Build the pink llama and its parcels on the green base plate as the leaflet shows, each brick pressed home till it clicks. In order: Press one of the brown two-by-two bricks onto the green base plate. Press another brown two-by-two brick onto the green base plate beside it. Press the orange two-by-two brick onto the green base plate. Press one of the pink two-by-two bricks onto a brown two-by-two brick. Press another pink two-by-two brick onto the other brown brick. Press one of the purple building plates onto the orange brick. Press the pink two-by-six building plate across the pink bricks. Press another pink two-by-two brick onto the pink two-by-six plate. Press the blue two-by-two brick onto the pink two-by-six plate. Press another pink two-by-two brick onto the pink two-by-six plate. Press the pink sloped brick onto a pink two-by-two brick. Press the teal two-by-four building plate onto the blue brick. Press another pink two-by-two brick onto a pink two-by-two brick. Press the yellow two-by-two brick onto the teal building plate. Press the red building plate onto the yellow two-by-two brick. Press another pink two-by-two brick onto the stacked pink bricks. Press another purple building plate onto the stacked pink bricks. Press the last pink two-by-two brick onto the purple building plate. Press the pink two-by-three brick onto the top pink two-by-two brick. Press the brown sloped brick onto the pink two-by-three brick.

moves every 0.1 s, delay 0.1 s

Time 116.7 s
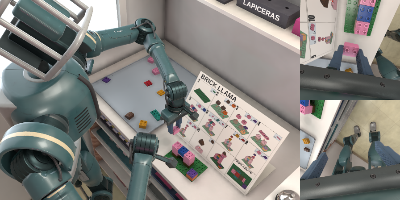C545 R485731400494596527492527404110e471704316 L516755456500600500422500437030e487681523

L505512482
L501509494
hold
hold
hold
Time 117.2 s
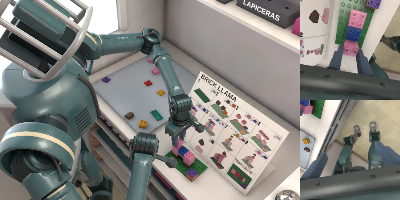C545 R485731400494596527492527404110e471704316 L519759447500600500426500433030e492684514

hold
L501503500
L501505500
L500505499
hold
L500500500501499501500
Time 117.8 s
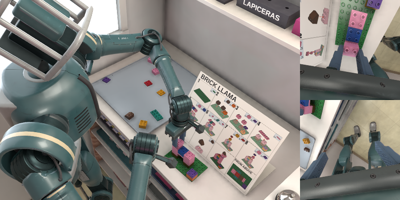C545 R485731400494596527492527404110e471704316 L519761447500600500426500433030e492685514

hold
L500499500500500500500
L500500500
L500500500
hold
